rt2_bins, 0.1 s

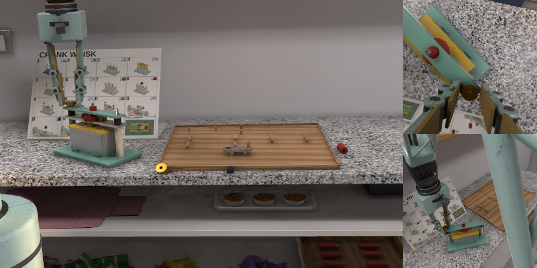R 406 -416 163, 0 0 -100, 58 81 0, 37. Base. Camera -1131 209 492, 79 -55 -27, -58 -81 -3

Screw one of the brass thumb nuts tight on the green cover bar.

0 128 128 128 128 128 135 201 128 128 128
